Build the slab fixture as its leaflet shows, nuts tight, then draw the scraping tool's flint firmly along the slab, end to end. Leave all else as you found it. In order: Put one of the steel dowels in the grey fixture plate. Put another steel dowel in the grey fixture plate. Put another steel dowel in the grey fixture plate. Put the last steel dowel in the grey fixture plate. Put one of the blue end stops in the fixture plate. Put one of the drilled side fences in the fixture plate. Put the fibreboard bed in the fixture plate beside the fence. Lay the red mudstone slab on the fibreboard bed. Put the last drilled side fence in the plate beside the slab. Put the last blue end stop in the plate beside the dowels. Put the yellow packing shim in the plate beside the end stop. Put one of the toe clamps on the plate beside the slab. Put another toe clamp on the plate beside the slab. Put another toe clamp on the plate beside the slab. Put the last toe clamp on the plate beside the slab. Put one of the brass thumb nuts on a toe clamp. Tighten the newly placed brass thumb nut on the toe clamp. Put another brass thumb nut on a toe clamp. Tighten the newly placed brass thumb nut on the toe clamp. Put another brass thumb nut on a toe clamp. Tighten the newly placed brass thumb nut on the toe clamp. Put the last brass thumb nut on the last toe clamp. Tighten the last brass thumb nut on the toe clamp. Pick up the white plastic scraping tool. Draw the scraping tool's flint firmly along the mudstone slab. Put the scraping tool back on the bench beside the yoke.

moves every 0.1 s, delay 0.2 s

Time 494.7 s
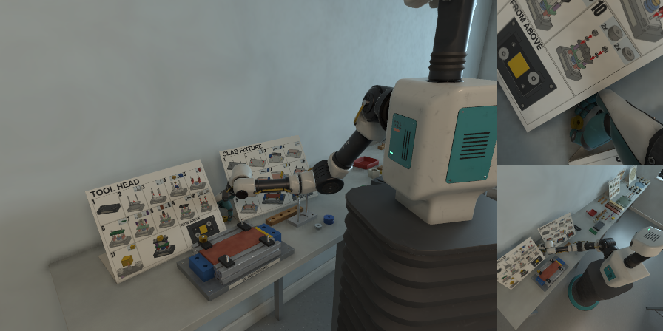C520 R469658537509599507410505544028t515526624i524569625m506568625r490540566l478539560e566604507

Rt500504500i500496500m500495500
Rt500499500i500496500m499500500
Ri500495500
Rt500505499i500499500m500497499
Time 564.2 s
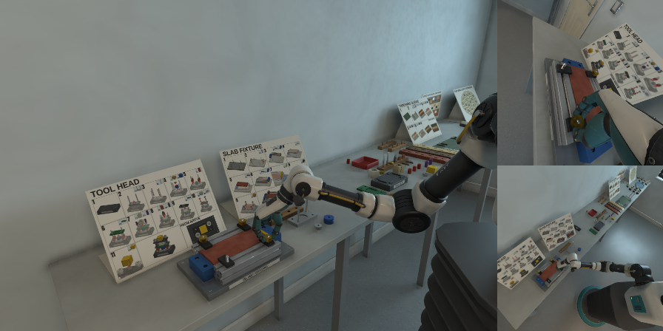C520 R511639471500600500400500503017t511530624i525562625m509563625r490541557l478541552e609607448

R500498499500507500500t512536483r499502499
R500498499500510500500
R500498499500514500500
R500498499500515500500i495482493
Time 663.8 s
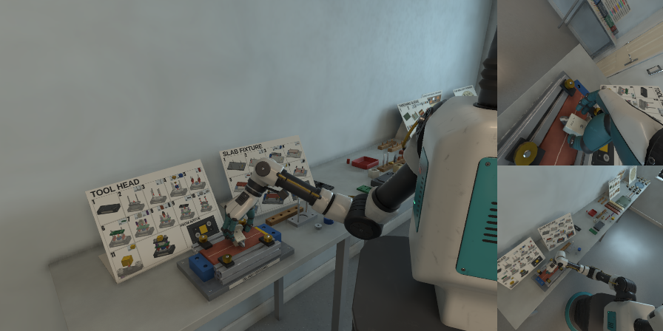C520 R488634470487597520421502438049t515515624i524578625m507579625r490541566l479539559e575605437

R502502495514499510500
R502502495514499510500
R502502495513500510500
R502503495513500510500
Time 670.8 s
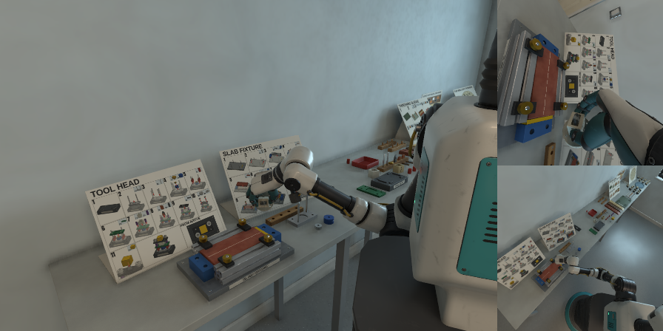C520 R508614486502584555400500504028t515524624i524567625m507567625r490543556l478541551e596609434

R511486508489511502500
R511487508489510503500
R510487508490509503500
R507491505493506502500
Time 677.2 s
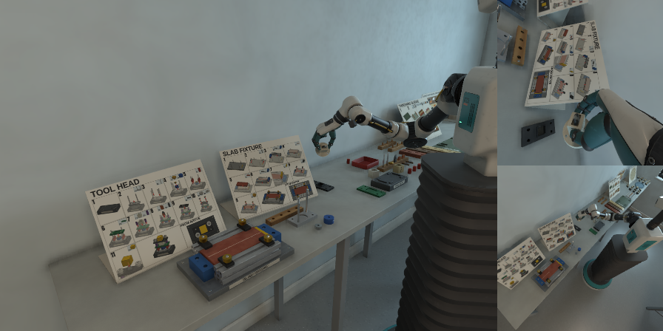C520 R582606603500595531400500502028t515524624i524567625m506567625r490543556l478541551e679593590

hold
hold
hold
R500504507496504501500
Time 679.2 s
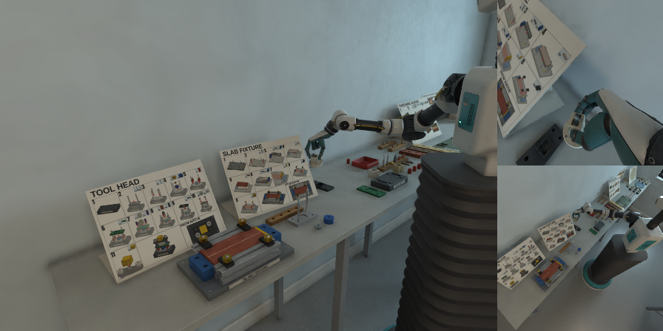C520 R576627627488597481414500551028t514524624i524567625m506567625r490543556l478541551e678587595

R492514512492511507500
R492514511492511508500
R492514511492511508500
R492514511493511508500
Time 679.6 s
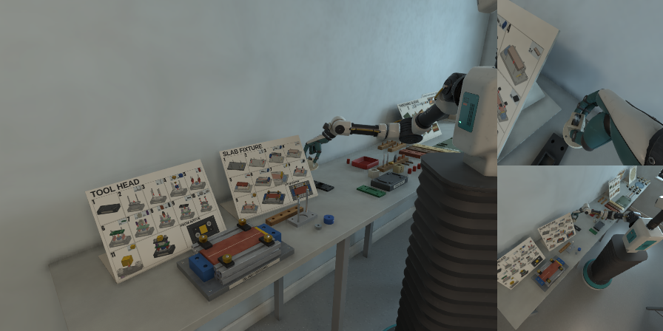C520 R572633631478593472422500562028t514524624i524567625m506567625r490543556l478541551e675589594

R491513511493511509500
R492514510493511509500
R492514510494510509500
R493517509495510508500
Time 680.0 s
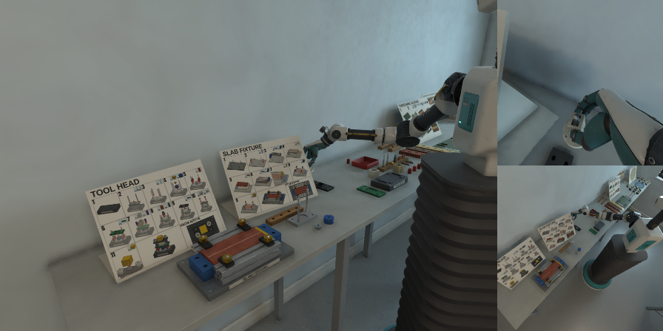C520 R568639636463587466432500573028t514524624i524567625m506567625r490543556l478541551e671592591

R494518508496508507500
R497513504498505504500
hold
hold
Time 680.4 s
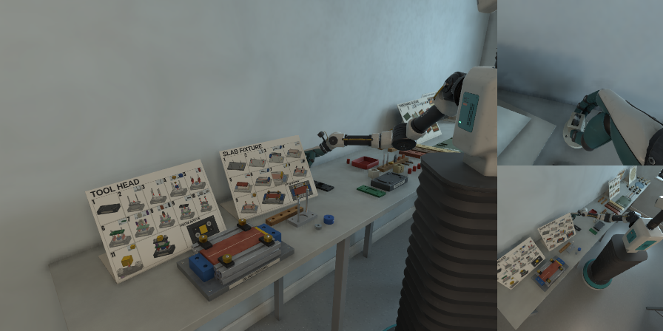C520 R564646639450579464442500581028t514524624i524567625m506567625r490543556l478541551e666594587

hold
hold
hold
hold
R501496498m500486495
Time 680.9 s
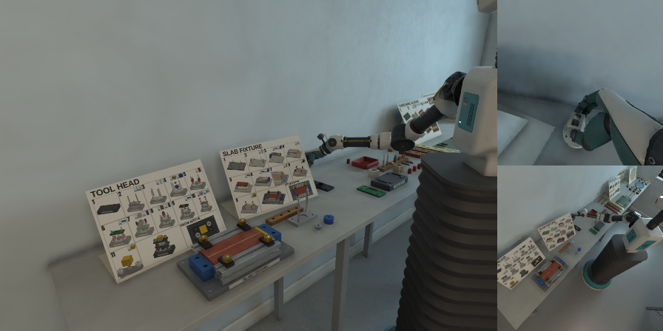C520 R564647640448578465443499582028t514524624i524567625m506567625r490543556l478541551e665594586

hold
hold
hold
R503502498500500501500
R504507498
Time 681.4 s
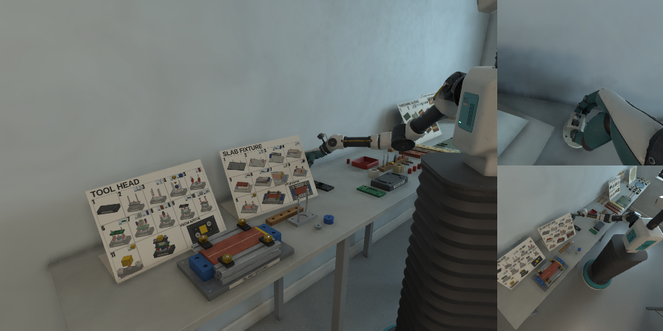C520 R564647640448578465443499582028t514524624i524567625m506568625r490543556l478541551e665594587

R504508498499501501500
R501506498
R501502499500500500500
hold
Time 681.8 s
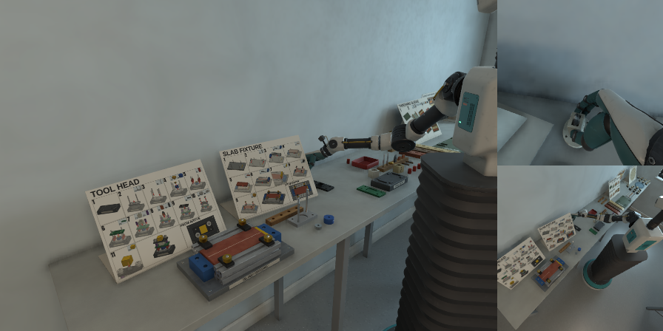C520 R565650640447577465444499583028t514524624i524567625m506568625r490543556l478541551e665595586

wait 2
R500498498
R499500497
R499502497
R499503497
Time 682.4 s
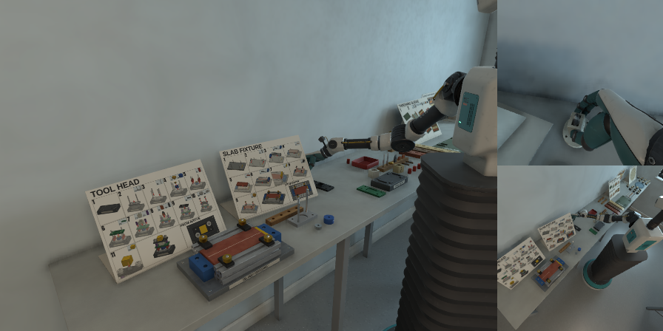C520 R564651640448577465443499582028t514524624i524567625m506568625r490543556l478541551e664595586

R500502498
R501498498
Rt505531489i497484495
hold
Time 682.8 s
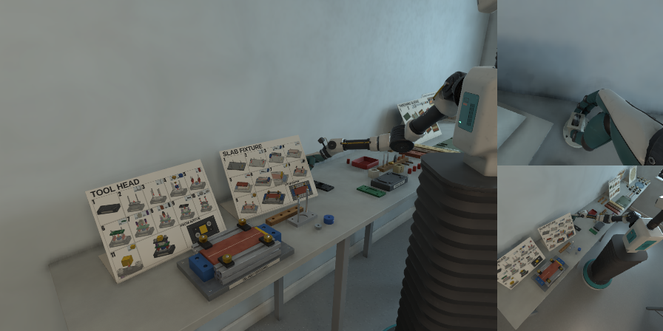C520 R564652640447577465443499582028t514524624i524567625m506568625r490543556l478541551e663595585

hold
hold
hold
Rt504530490i499485496
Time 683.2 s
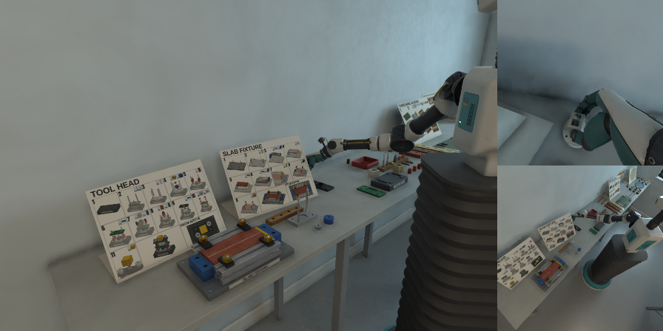C520 R564652640447577465443499582028t514524624i523567625m506567625r490543556l478541551e664595585

Rt502515497i499493499m500493498
Rt500499500i499500500m500500501
Rt500498500i499502500m500502500
Rt500496500i500505500m500504500
Rt501490499i501512500m500512499r500499502l500499501
Rt501487500i501513500m500514500r500499504l501497503
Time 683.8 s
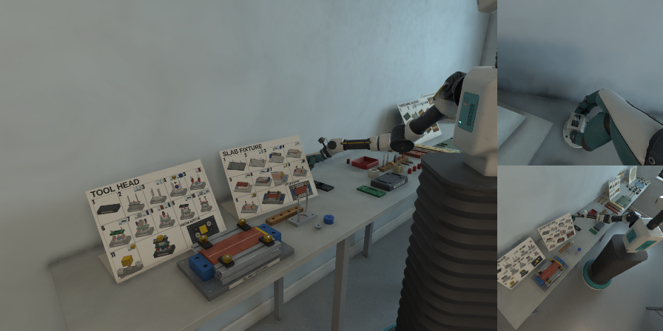C520 R564652640447577465443499582032t514522625i522568625m507569626r490543556l478541551e664595585

Rt501492500m500510500r500497505l501498505
Rr500499506
Rt500501500
Rr500501503l500500502
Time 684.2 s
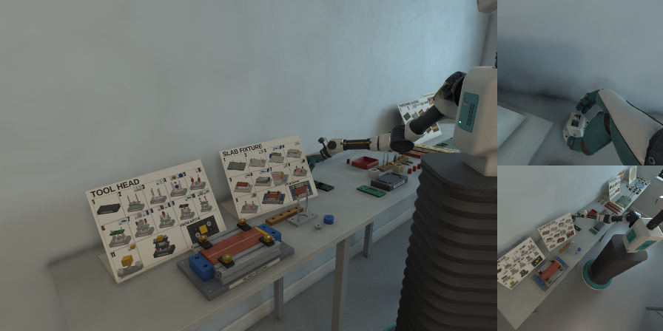C520 R564652640448577464443500582056t515510624i523581625m507582626r490541560l479539554e664595585

R500491498r500500502
R500482498r500500502l500500502
R502471498
R504463498r500500501l501500502
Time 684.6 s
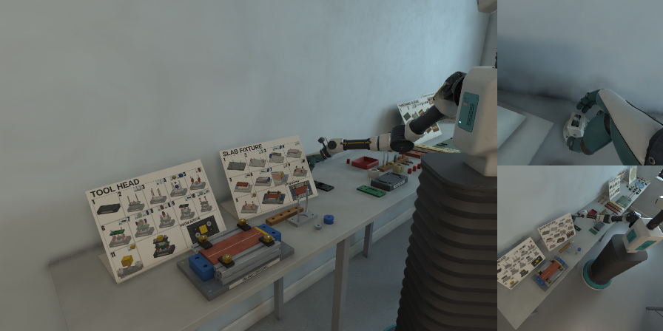C520 R564651640448577464443500582056t515511624i523582625m507583625r490541564l478539557e664595585

R509456496
R516454492
R522457489500500500500
R524462488
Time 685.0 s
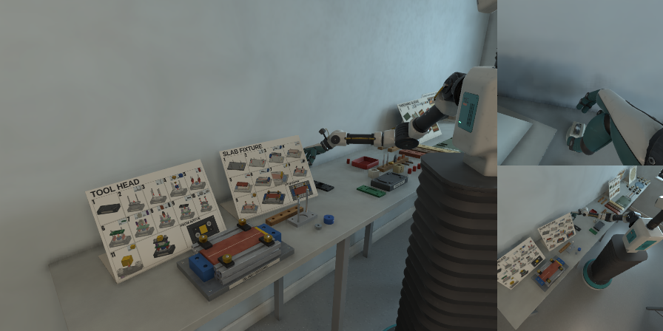C520 R566636639448578465444499583056t515511624i523582625m507583625r490540566l479539559e676591592

R523468489
R520473490
R513481491
hold
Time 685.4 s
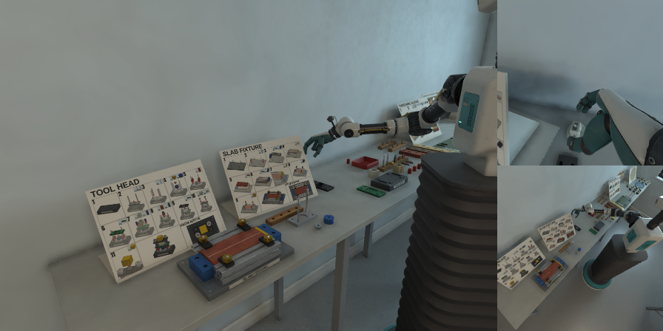C520 R574624636447578465444499583056t515511624i523582625m507583625r490540566l479539560e689580600

hold
hold
hold
hold
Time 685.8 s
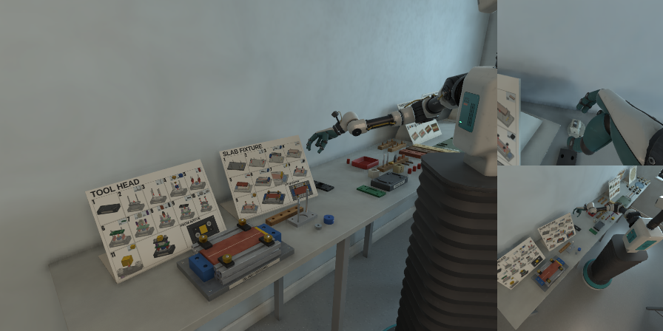C520 R578619634447577465444499583056t515511624i523582625m507583625r490540566l479539560e694570605

hold
hold
hold
hold
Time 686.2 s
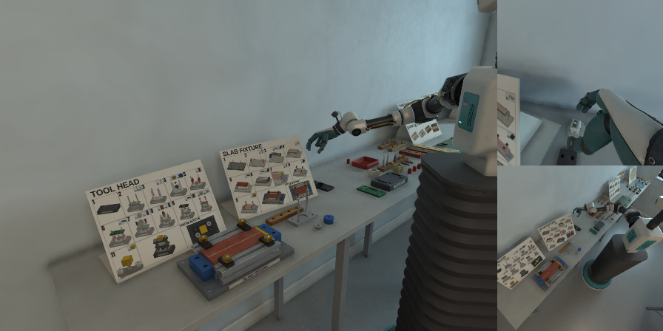C520 R578619634447577465444499583056t515511624i523582625m507583625r490540566l479539560e694570605

hold
hold
hold
hold
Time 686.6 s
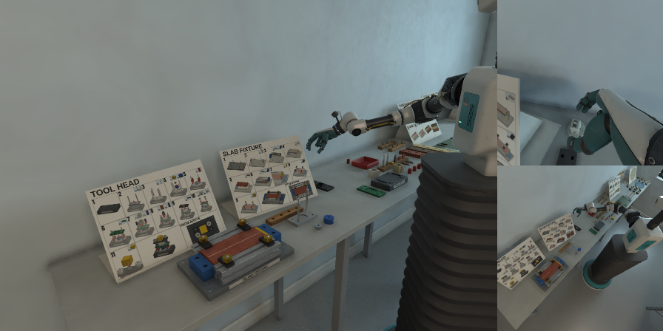C520 R578619634447577465444499583056t515511624i523582625m507583625r490540566l479539560e694570605

done
